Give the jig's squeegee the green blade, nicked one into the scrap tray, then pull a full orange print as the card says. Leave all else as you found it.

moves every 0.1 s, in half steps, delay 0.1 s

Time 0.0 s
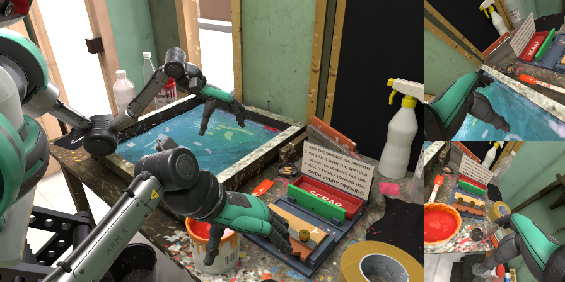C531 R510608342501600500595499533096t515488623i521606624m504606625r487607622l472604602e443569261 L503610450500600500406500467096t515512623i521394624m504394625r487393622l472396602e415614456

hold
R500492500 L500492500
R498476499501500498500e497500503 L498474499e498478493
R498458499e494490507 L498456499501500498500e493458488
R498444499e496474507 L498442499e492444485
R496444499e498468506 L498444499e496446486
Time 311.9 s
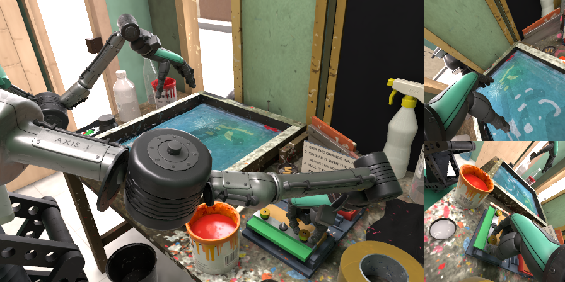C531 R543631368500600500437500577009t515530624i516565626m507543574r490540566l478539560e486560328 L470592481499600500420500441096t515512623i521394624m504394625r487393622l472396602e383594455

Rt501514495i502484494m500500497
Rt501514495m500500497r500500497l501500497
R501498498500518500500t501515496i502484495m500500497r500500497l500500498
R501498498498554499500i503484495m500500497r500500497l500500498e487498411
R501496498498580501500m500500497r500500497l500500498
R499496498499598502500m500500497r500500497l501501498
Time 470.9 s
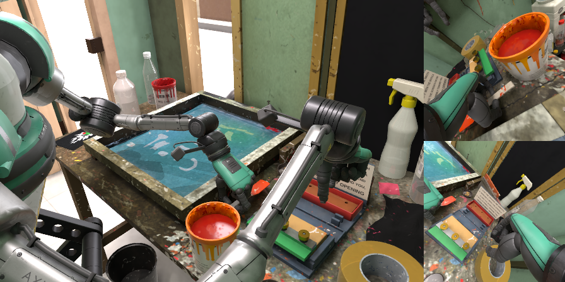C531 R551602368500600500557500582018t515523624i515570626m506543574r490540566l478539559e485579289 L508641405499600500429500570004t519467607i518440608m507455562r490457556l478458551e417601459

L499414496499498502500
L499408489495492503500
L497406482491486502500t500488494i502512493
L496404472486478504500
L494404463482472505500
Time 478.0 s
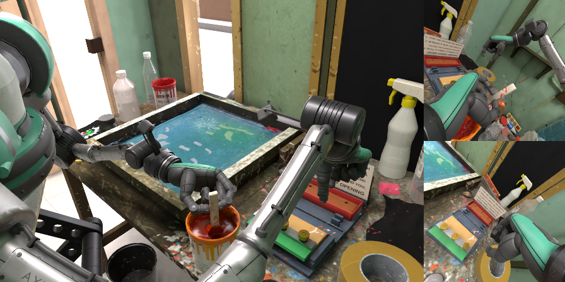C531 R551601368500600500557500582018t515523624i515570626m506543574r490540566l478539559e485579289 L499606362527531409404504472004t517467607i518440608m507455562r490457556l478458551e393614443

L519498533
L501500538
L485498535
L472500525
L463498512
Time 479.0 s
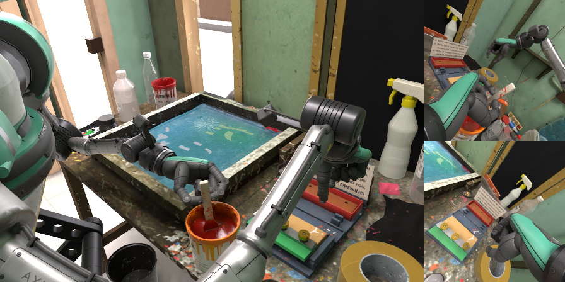C531 R551601368500600500557500582018t515523624i515570626m506543574r490540566l478539559e485579289 L495606367528531409404504472004t517467607i518440608m507455562r490457556l478458551e388612448

L526500474
L534500491
L538498507
L531498522e530488526
L519498533e518484537
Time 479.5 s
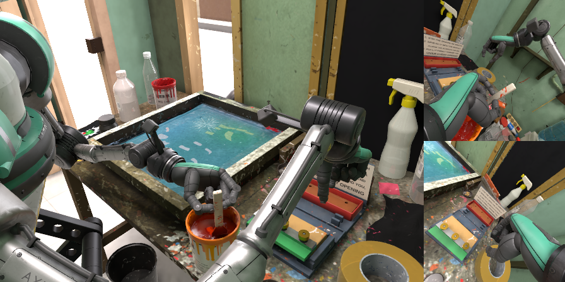C531 R551601368500600500557500582018t515523624i515570626m506543574r490540566l478539559e485579289 L501606362527531409404504473004t517467607i518440608m507455562r490457556l478458551e395614443

L501500538
L485500535
L472498525
L465498513
L474500503
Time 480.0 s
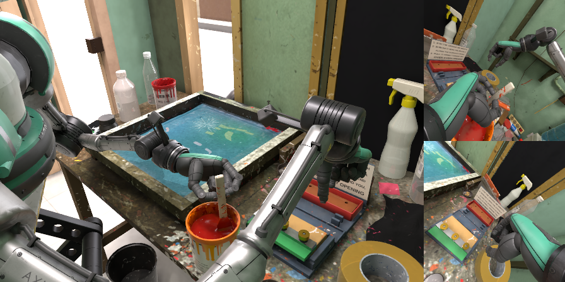C531 R551602368500600500557500582018t515523624i515570626m506543574r490540566l478539559e485579289 L501606371528531409404504472004t517467607i518440608m507455562r490457556l478458551e394611452

hold
hold
hold
hold
hold
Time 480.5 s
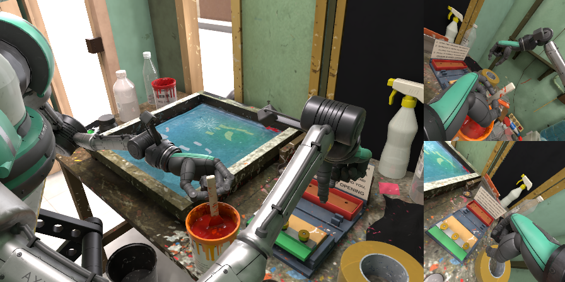C531 R551602368500600500557500582018t515523624i515570626m506543574r490540566l478539559e485579289 L498606371528531409404504472004t517467607i518440608m507455562r490457556l478458551e391610452

L486500490
L477500479
L482500468
L497498462
L513500464
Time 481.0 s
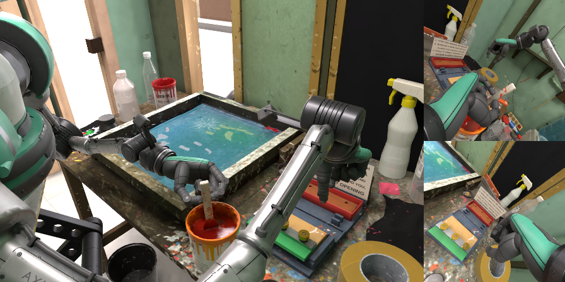C531 R551601368500600500557500582018t515523624i515570626m506543574r490540566l478539559e485579289 L495606367528531409404504472004t517467607i518440608m507455562r490457556l478458551e388612449

L527500473
L536500490
L538498507
L529498523
L518498532
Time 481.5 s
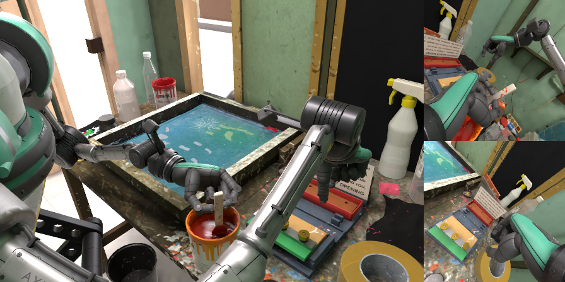C531 R551602368500600500557500582018t515523624i515570626m506543574r490540566l478539559e485579289 L502606362527531409404504473004t517467607i518440608m507455562r490457556l478458551e395614443

L501500538
L487500536
L472498525
L464498510t501488494
L462500493
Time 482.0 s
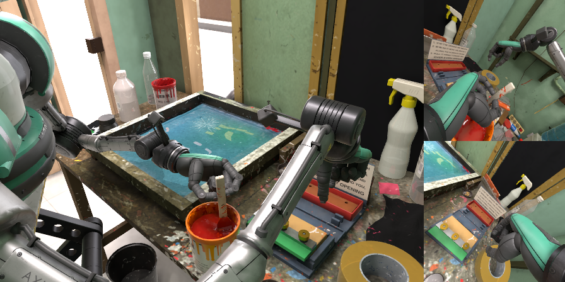C531 R551602368500600500557500582018t515523624i515570626m506543574r490540566l478539559e485579289 L501606371528531409404504472004t517467607i518440608m507455562r490457556l478458551e393611451

L469500478
L481500467
L497500462
L515500465
L526498474
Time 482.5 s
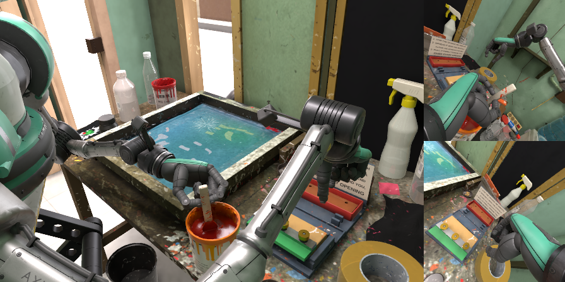C531 R551601368500600500557500582018t515523624i515570626m506543574r490540566l478539559e485579289 L495606365528531409404504472004t517467607i518440608m507455562r490457556l478458551e388613446

L534500489e539502495
L538500507
L531498524
L519498533
L502500536
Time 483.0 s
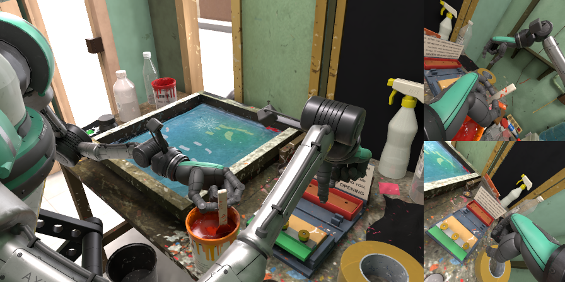C531 R551602368500600500557500582018t515523624i515570626m506543574r490540566l478539559e485579289 L503606364527531409404504473004t517467607i518440608m507455562r490457556l478458551e396613445

L485498535
L472498525
L463498512
L462500493
L469500478
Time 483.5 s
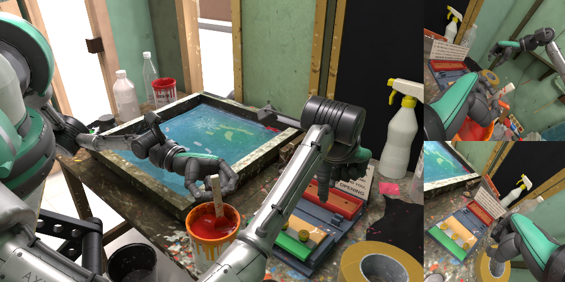C531 R551602368500600500557500582018t515523624i515570626m506543574r490540566l478539559e485579289 L499606371528531409404504472004t517467607i518440608m507455562r490457556l478458551e392611452

L482500468
L497500462
L513500464
L526500474
L536500492
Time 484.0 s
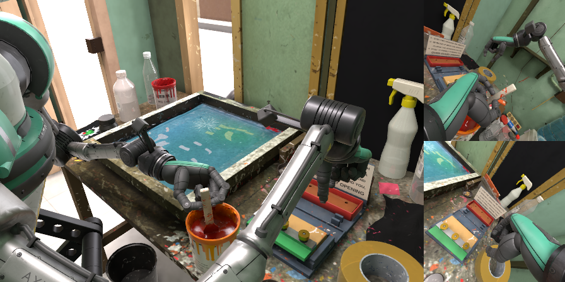C531 R551601368500600500557500582018t515523624i515570626m506543574r490540566l478539559e485579289 L496606363527531409404504472004t517467607i518440608m507455562r490457556l478458551e389614444

L538498507
L529498521
L518498532
L501500538
L487500536
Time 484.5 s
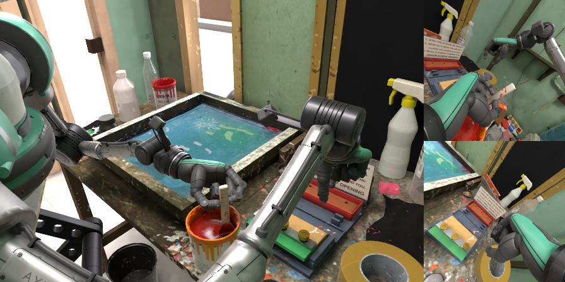C531 R551602368500600500557500582018t515523624i515570626m506543574r490540566l478539559e485579289 L504606365527531409404504472004t517467607i518440608m507455562r490457556l478458551e396613446

L472500525
L464498510
L462498493
L469500478
L481500467
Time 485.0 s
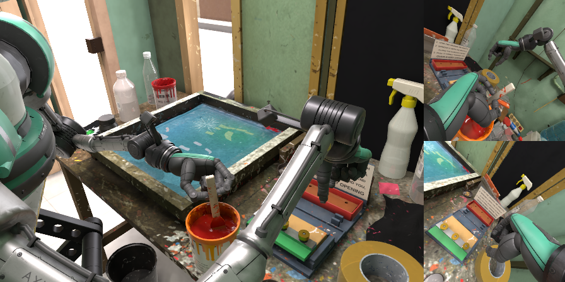C531 R551602368500600500557500582018t515523624i515570626m506543574r490540566l478539559e485579289 L497606370528531409404504472004t517467607i518440608m507455562r490457556l478458551e389611451

L497500462
L515500465e521512471
L526500474
L534498489
L538498507
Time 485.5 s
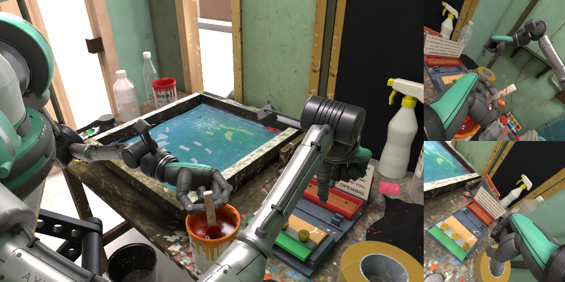C531 R551601368500600500557500582018t515523624i515570626m506543574r490540566l478539559e485579289 L497606362527531409404504473004t517467607i518440608m507455562r490457556l478458551e391614443

L531498522t503488494
L519498533
L501498538
L485500535
L472500525
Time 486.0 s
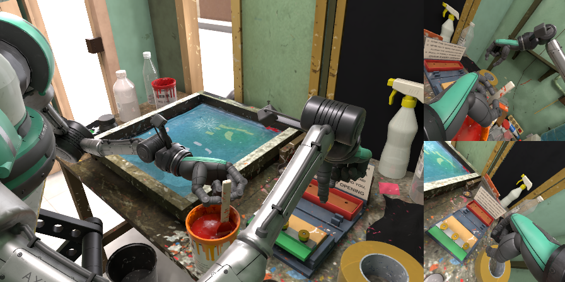C531 R551602368500600500557500582018t515523624i515570626m506543574r490540566l478539559e485579289 L504606368528531409404504472004t519467607i518440608m507455562r490457556l478458551e396612448

L465500513
L475500505
hold
hold
hold
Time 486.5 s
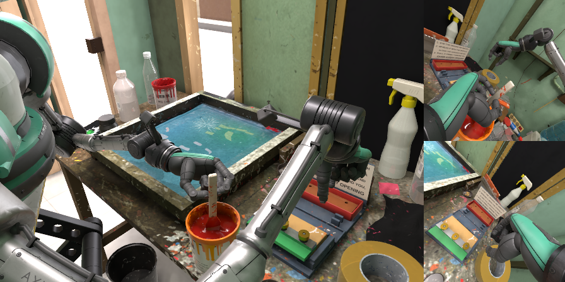C531 R551601368500600500557500582018t515523624i515570626m506543574r490540566l478539559e485579289 L498606371528531409404504472004t519467607i518441608m507455562r490457556l478458551e390611452

hold
hold
Lt500487493
hold
hold
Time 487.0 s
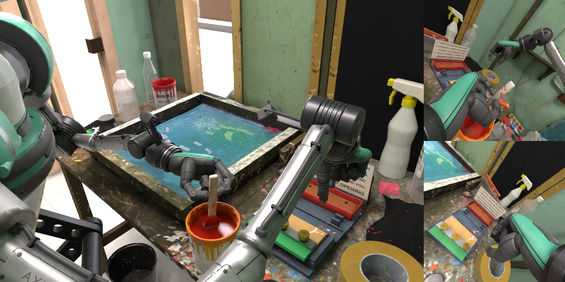C531 R551601368500600500557500582018t515523624i515570626m506543574r490540566l478539559e485579289 L498606371528531409404504472004t519467607i518441608m507455562r490457556l478458551e390611452

hold
hold
hold
hold
hold
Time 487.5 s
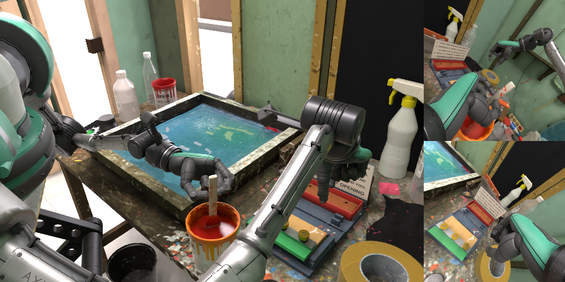C531 R551601368500600500557500582018t515523624i515570626m506543574r490540566l478539559e485579289 L498606371528531409404504472004t518467607i518440608m507455562r490457556l478458551e390611452

hold
hold
hold
L498494499
L498490499
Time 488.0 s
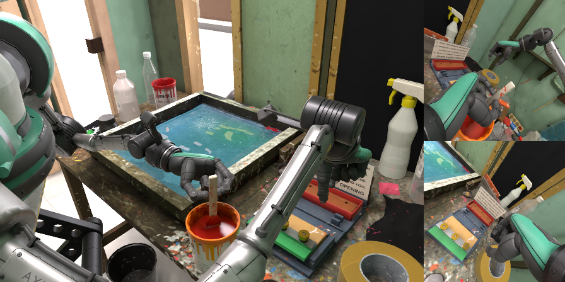C531 R551602368500600500557500582018t515523624i515570626m506543574r490540566l478539559e485579289 L498606371528531409404504472004t518467607i518440608m507455562r490457556l478458551e390611452

L500484500
L500482500
L500478500
L500478500
L500478500
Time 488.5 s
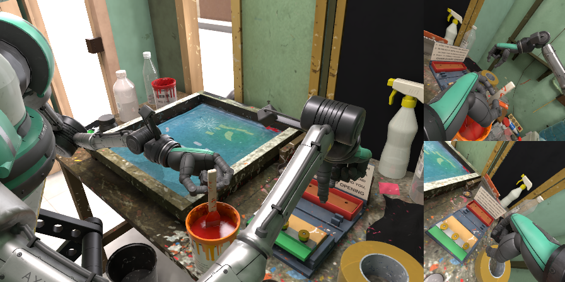C531 R551602368500600500557500582018t515523624i515570626m506543574r490540566l478539559e485579289 L498602371528531409404504472004t518467607i518440608m507455562r490457556l478458551e391611451

L500480500
L500478500
L500478500
L500478500
L498476499
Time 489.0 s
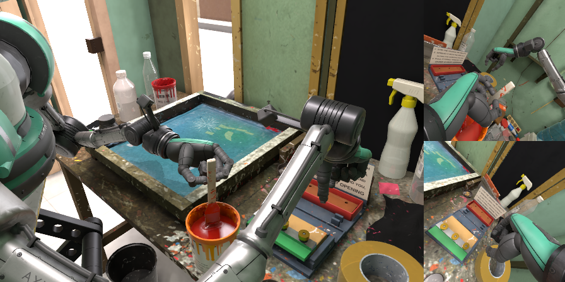C531 R551602368500600500557500582018t515523624i515570626m506543574r490540566l478539559e485579289 L498597371528531409404504472004t518467607i518440608m507455562r490457556l478458551e393611451

L498472499
L500470500
L500468500e517496505
L500468500
L500474500
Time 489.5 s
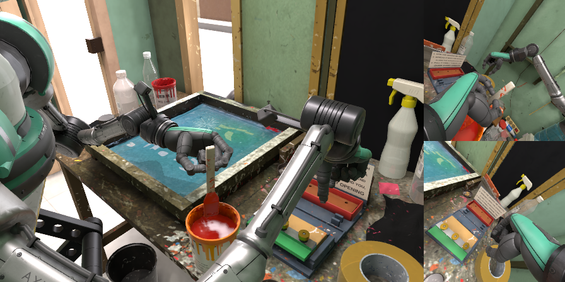C531 R551602368500600500557500582018t515523624i515570626m506543574r490540566l478539559e485579289 L498590371528531409404504472004t518467607i518440608m507455562r490457556l478458551e396611451

L500482500
hold
L500496500
hold
Lt499487493
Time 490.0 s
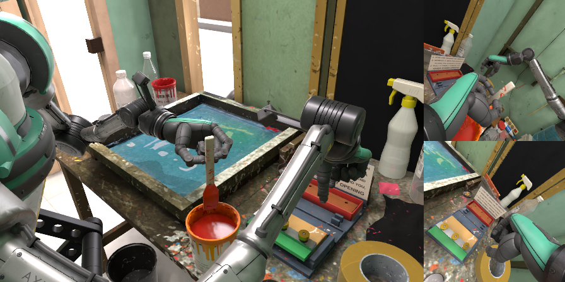C531 R551602368500600500557500582018t515523624i515570626m506543574r490540566l478539559e485579289 L498586371528531409404504472004t518467607i518440608m507455562r490457556l478458551e398610451

hold
hold
hold
hold
hold
